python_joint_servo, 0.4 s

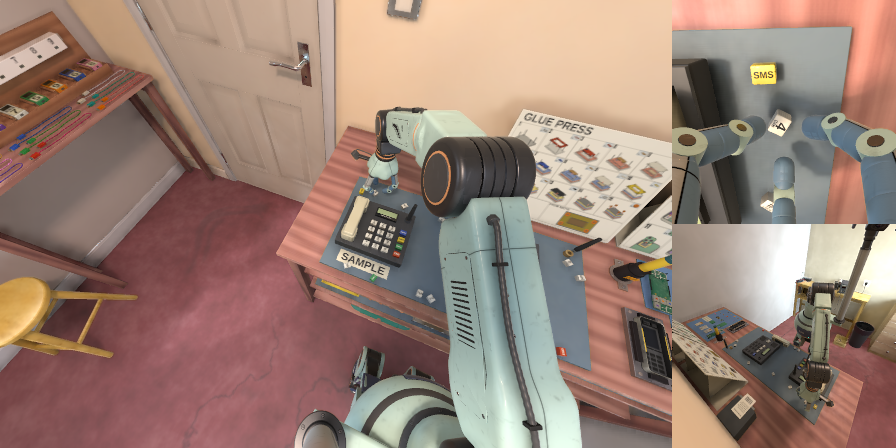R joints -27 55 62 -4 56 61, 555 298 845, -1 -1 -100, 86 -52 -1, 34, tips 0 -25 146, 21 12 147, -22 13 146. Torso joints 276. Base. Camera 33 235 1508, 44 18 -88, 38 -92 0
arm.servo_j([-0.476, 0.968, 1.083, -0.075, 0.981, 1.060])
arm.gripper.move(0.034)
arm.move_thumb(0.000, -0.025, 0.146)
arm.move_index(0.021, 0.012, 0.147)
arm.move_middle(-0.022, 0.013, 0.146)
torso.move(0.276)
base.move(0.000, 0.000, 0.000)

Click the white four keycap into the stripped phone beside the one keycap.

arm.servo_j([-0.475, 0.971, 1.083, -0.074, 0.974, 1.060])
arm.gripper.move(0.032)
arm.move_thumb(0.000, -0.022, 0.146)
arm.move_index(0.019, 0.011, 0.147)
arm.move_middle(-0.020, 0.012, 0.146)
